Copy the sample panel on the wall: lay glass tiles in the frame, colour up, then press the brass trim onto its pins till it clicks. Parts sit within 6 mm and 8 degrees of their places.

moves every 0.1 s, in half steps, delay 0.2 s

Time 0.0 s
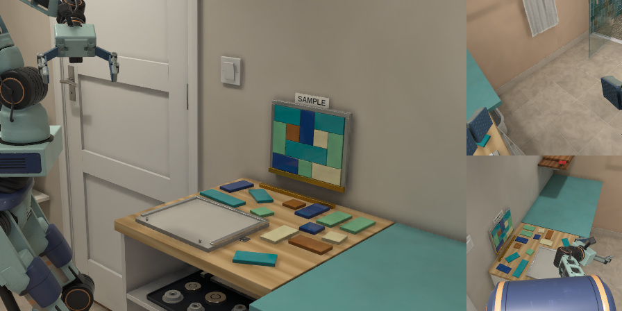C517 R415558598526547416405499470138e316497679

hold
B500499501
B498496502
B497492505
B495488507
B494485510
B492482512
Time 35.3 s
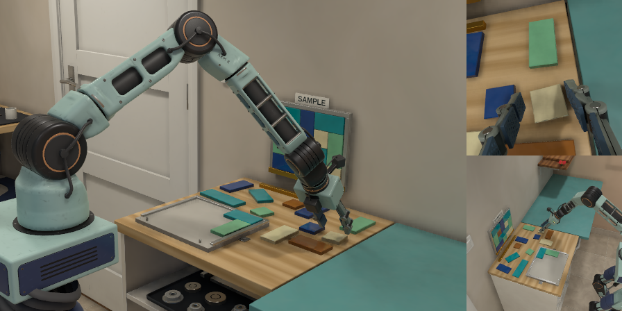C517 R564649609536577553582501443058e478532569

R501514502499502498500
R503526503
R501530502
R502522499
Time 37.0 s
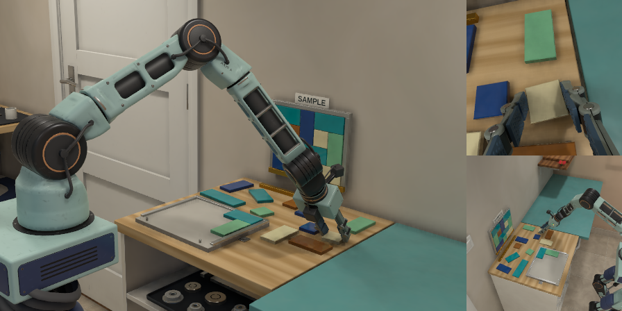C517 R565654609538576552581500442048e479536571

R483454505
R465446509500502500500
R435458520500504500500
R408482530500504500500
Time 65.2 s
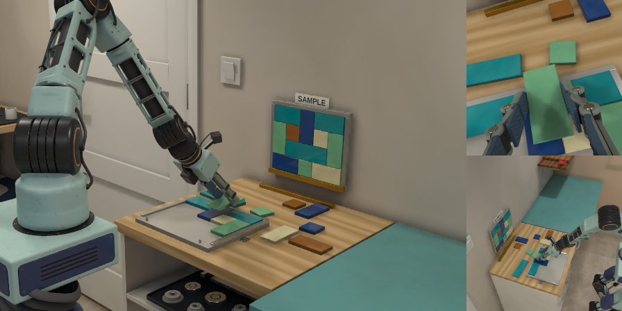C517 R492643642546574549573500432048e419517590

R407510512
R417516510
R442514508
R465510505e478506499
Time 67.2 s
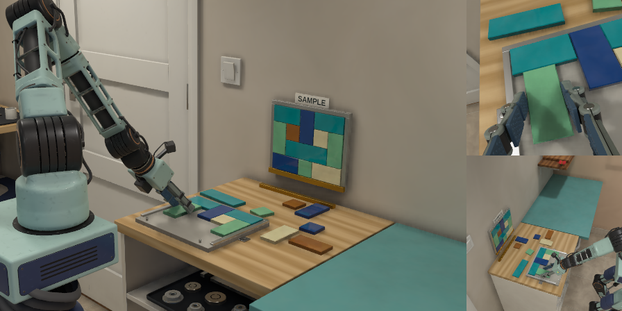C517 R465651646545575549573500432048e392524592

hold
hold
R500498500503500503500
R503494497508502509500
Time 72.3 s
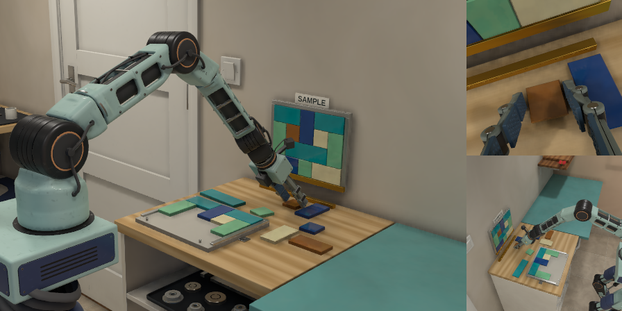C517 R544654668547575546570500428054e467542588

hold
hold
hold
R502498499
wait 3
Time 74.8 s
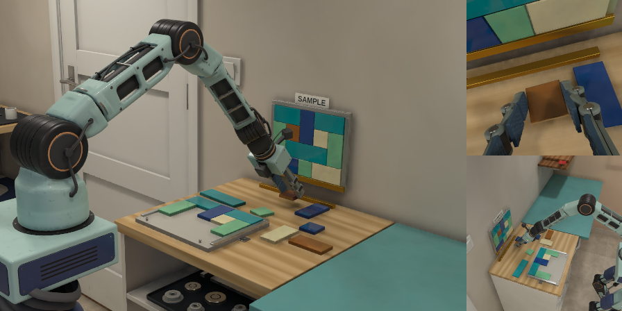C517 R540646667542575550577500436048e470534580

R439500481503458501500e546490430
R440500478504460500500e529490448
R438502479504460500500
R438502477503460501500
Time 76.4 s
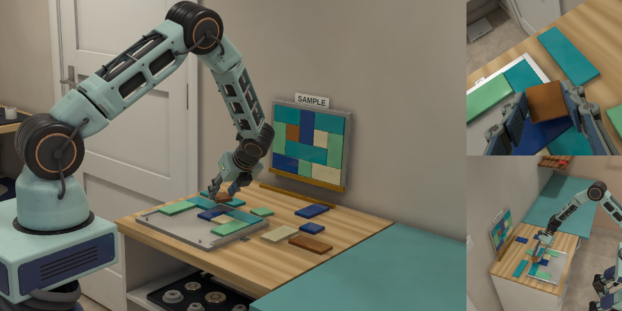C517 R492643649468570564590501544048e480526560

R439512476503464501500
R453512483501474502500
R469508490501484502500
R486504493500492500500
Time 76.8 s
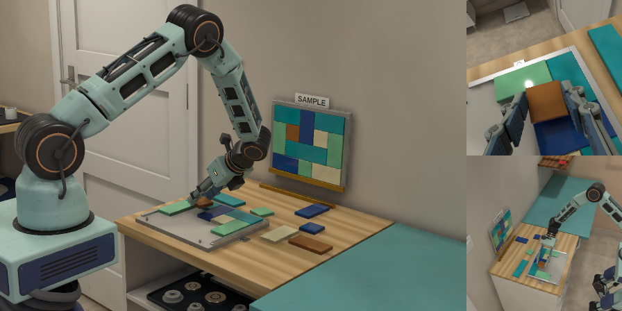C517 R481645644453569555576500565048e480528562

hold
hold
R503508501
R503516501
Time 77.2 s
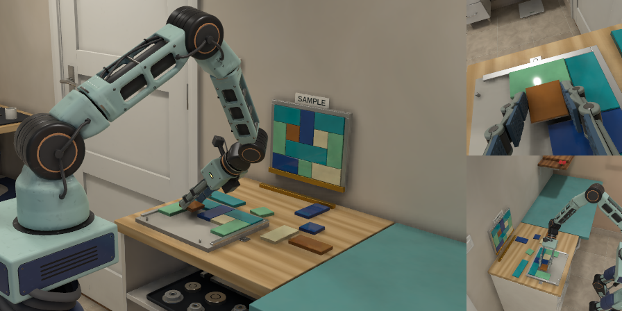C517 R475647642447569549568500573048e480529563

R503516501
R502512499497502497500
R502512499492502492500
R500512500488500488500
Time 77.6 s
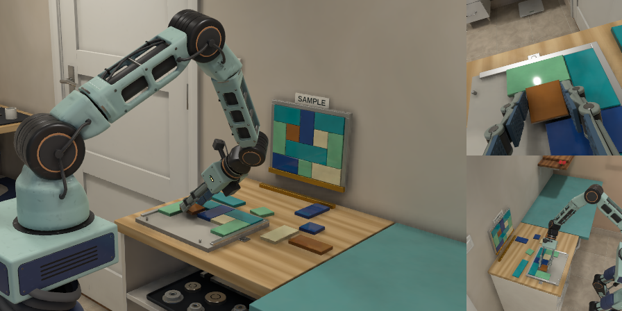C517 R475649642447569549568500573048e481530564

hold
hold
hold
R500500500500500500500
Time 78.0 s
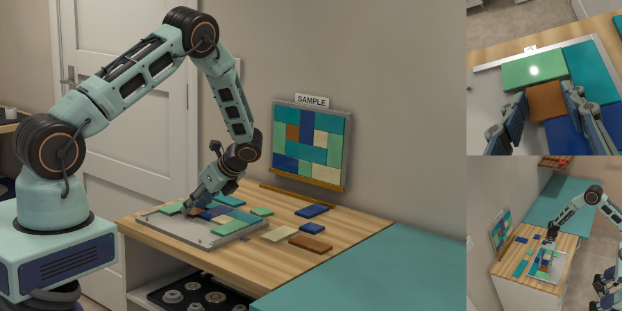C517 R475651642452575545569500573048e477529567

R500500500499500498510
R500500500500500500506
hold
hold
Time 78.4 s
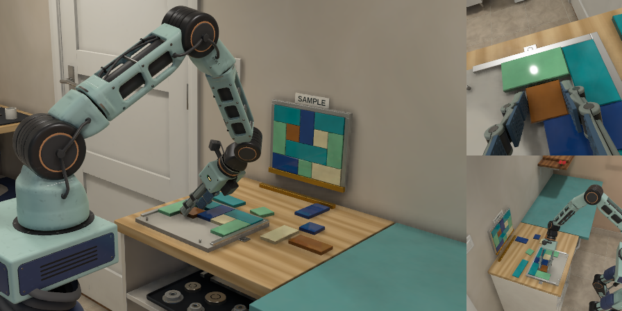C517 R476651642452575545569500573050e477528567

R500500500502500499500
R497498499509500492500
R496494500516500486500
R495490498521500482500
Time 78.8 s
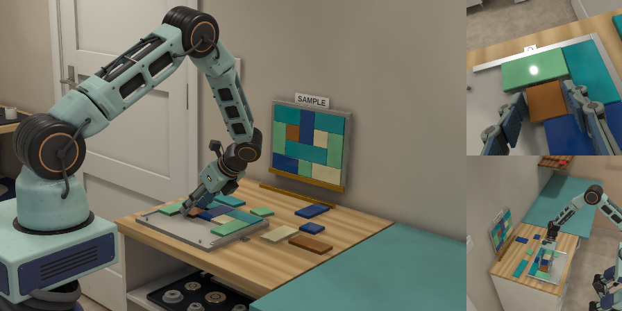C517 R476651642452575546569500573054e478529566

R497494499519500483500
R507496506510500489500
R515498515
R517500519
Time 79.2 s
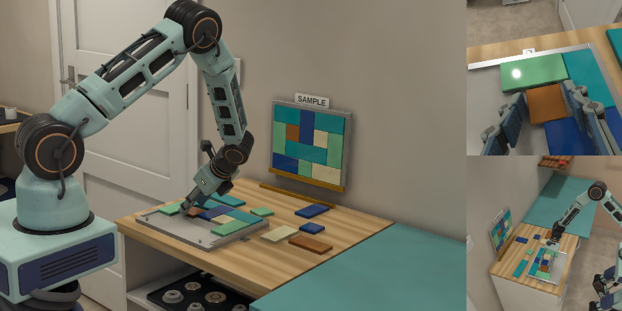C517 R475650642461573556568482571054e479525559

R513502514
R508500508
hold
hold
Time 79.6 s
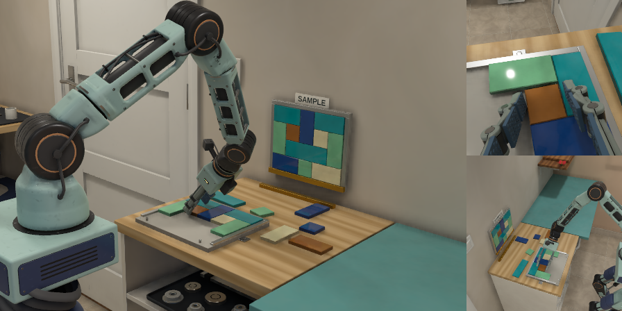C517 R478650645462573556567480571054e480526560

R499498498500500500503
R497496497
R497490497
R502482504
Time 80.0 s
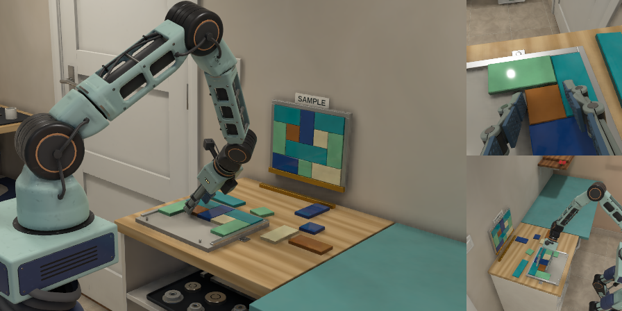C517 R478650645461573556567480572056e480526561

R512472523496502502500
R525470546492504506500
R532480569489506509500
R541494583487506510500
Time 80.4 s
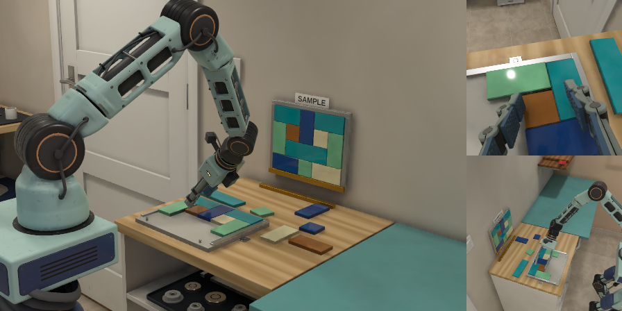C517 R479645648461574555568482571058e477524561

R544504585487506510500
R543508582488506507500
R540516576492506506500
R535522570493506505500
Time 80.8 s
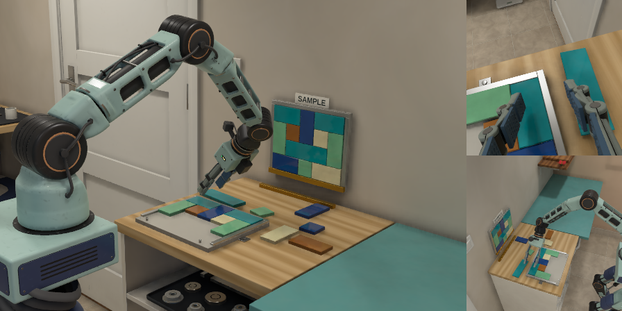C517 R488644665458576549572495570058e475533575

R526522550
R516514530500504500500
R508506514
hold
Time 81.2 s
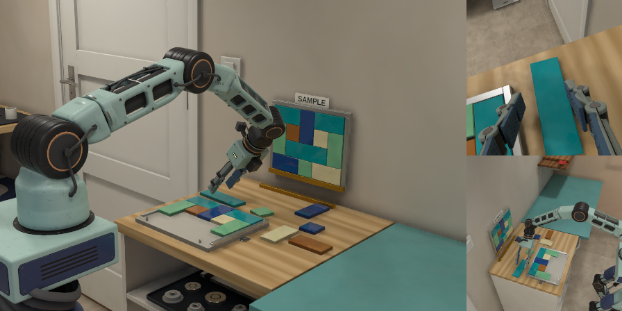C517 R494648678456577547573501568058e475551585

hold
hold
R500514500
R500528500
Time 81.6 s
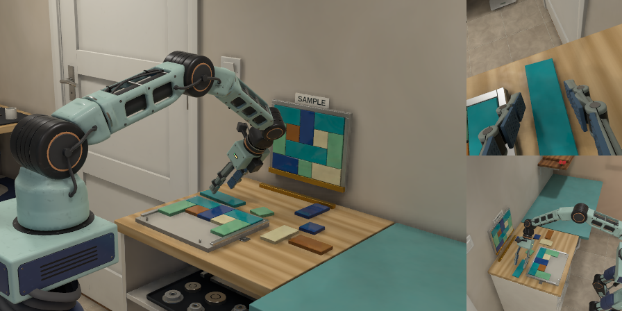C517 R495648679457577547574500567058e475553586

R498530501
R500522500
R500512500
hold
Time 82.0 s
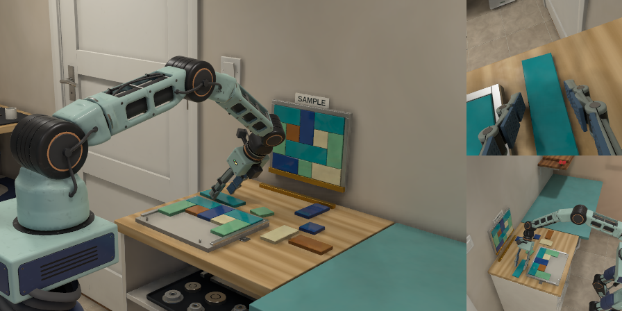C517 R494653679457577547574500567058e476556586

hold
hold
R500500500500500500460
R500500500500500500460
R500500500500500500460
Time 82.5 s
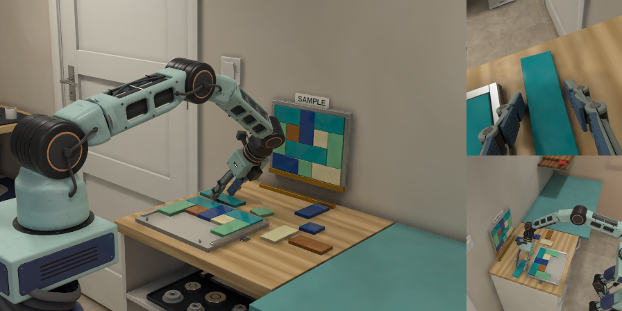C517 R494654679457577548574500567058e476557587

R500500500500500500460
R500500500500500500490
R500500500500500500490
R500494500500500500490
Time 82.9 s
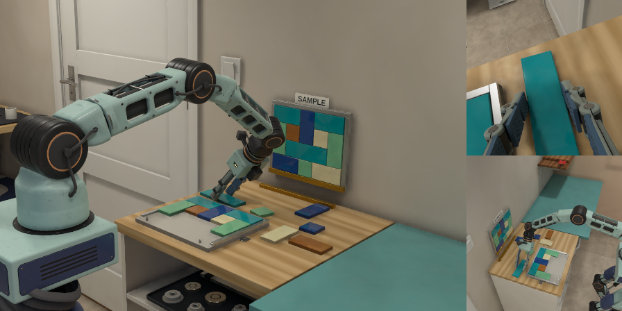C517 R494654679457577547574500567048e476557587

R499486498
R497468493
R495450485500498500500e500454480
R488448464
R475466434501496502500
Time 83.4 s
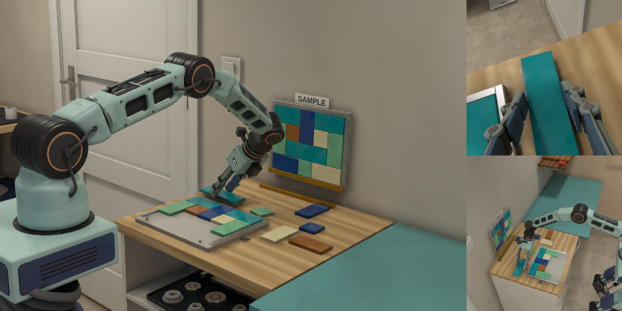C517 R494650678457577548574500567048e475553586

R468484413503494503500
R465492406502494504500
R464498404499494503500
R462498403501494502500
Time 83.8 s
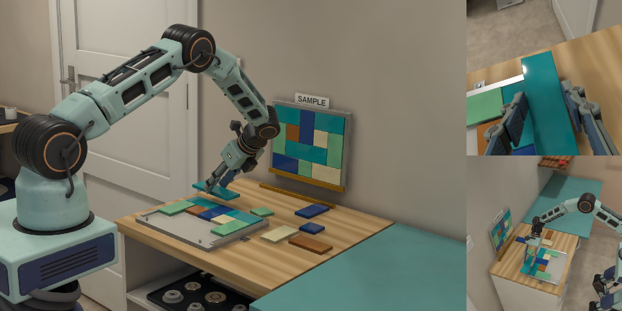C517 R489644663456576548573499569048e476538577

R464500404502494504500
R468502407
R469508415499496503500
R469512420501494502500
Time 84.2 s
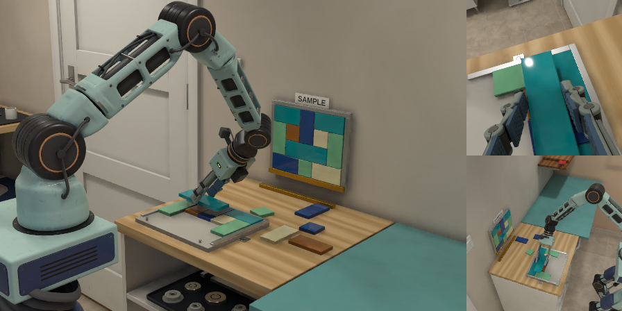C517 R482644642453575547570499571048e476526566

R476514436
R485512456
R492506477
R498502490
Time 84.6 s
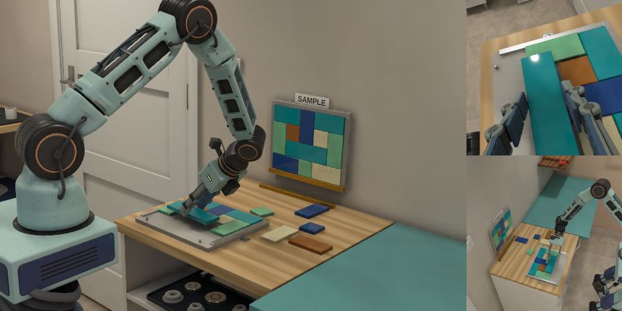C517 R476646627452574546569499573048e477521558

hold
R500500500
hold
R500504500
R500514500
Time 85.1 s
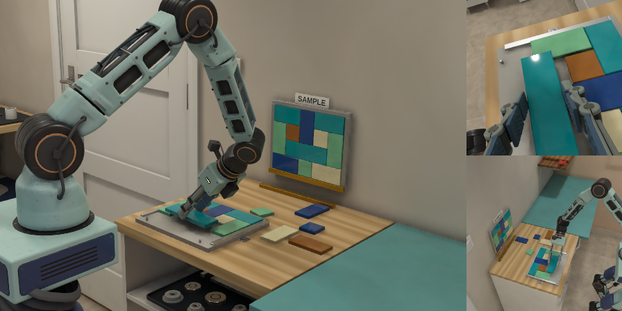C517 R475647625451574546568500573048e477521557

R502518499
R504514498499500498500
R503510497497500497500
R501512497497500497500
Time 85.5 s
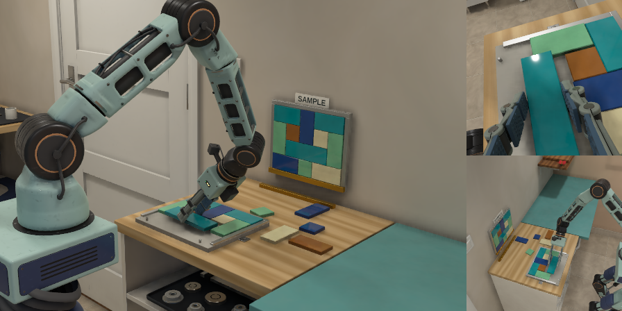C517 R475649625451574546568500573048e478522557

R500510500497500497500
hold
hold
R500500500500500500500
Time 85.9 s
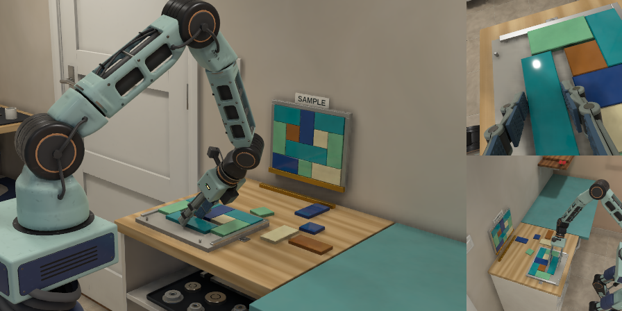C517 R476651624452576544568500573048e478523558

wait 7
R500500500500500500510
R500500500500500500506
hold
hold
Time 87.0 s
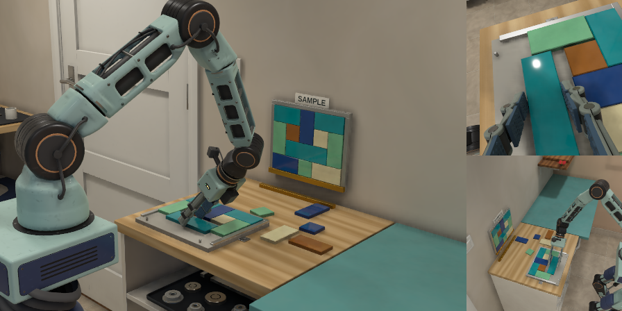C517 R476651624453576544568500573052e478523558

hold
R500498500505500496500
R497496499514500487500
R496494495519500483500
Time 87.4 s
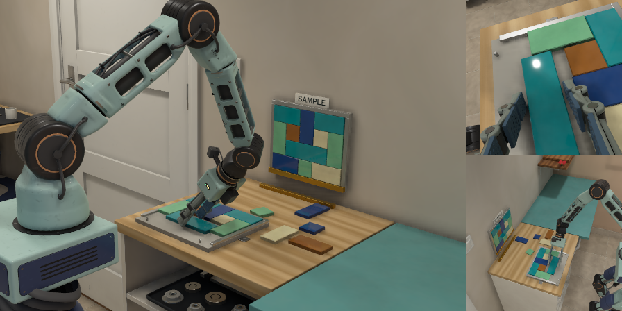C517 R476651624453576544568500573054e478523558

R496492495520500480500
R502496504513500485500
R513498514
R517500519
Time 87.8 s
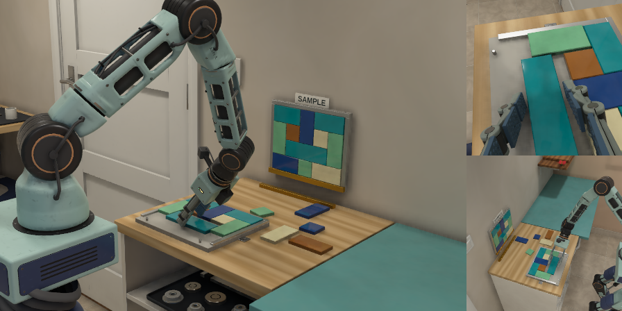C517 R475650624462575554567482572054e479520551

R516500517
R511500510
hold
hold
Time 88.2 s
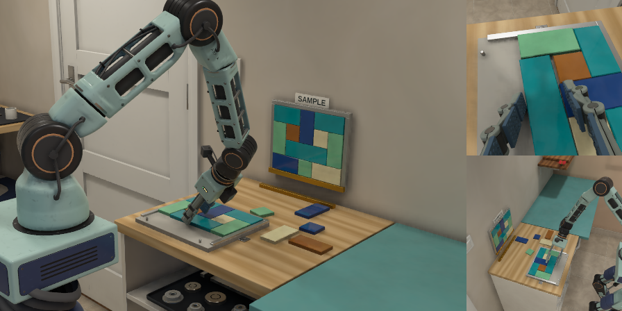C517 R478650627463575555567480572055e480521551

R499500498502500499540
R496498495502500499540
R497488497500502500540
R505478498498502501538
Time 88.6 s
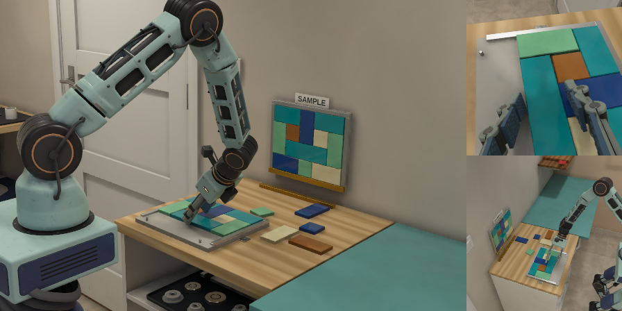C517 R478650627463575555567480572062e480521552

R531474491494500501500
R559474485488500499500
R583484481484500498500
R595496478482500499500
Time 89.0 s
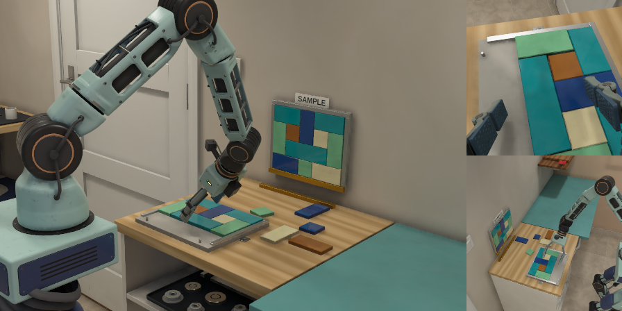C517 R481646626463576554567481572105e477518551

R602502475480500500500
R602504475481500497500
R599508476483502496500
R595512478484502498500
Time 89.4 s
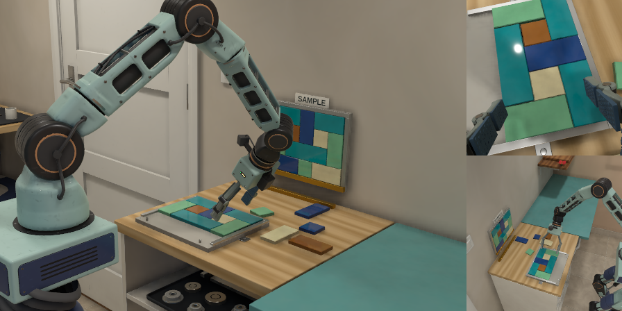C517 R504644621464583542567492574105e478521556

R591520478487502499500
R579524481490502498500e526558524
R555522487495502498500e515544520
R533514494497500497500
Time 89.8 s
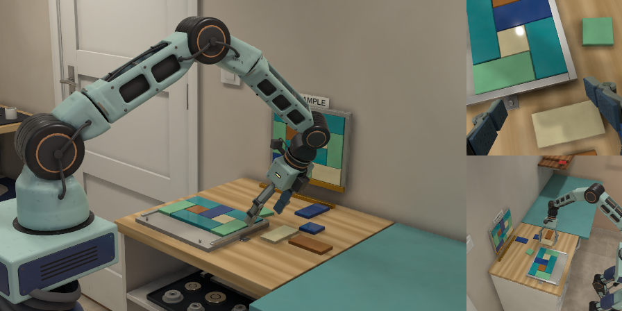C517 R524647616465588533568500574105e484532560

R516508497
hold
hold
hold
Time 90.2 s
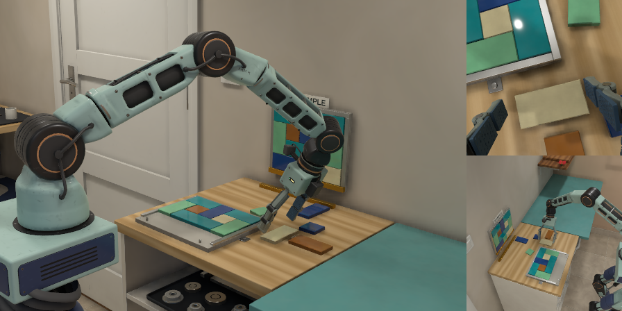C517 R530650615466589531568501574105e486539563

R503512501
R505526502
R505530502
R501522502
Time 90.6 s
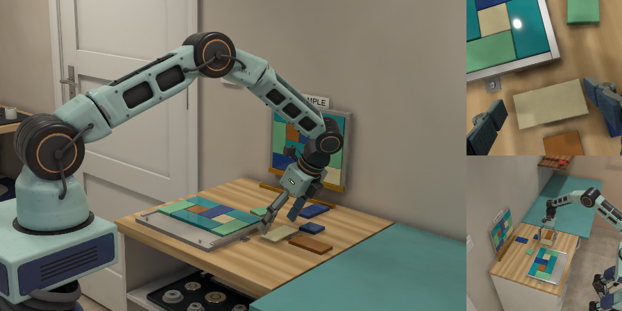C517 R530652615466589531568500574105e487540563

R500510500
R500504500
hold
hold
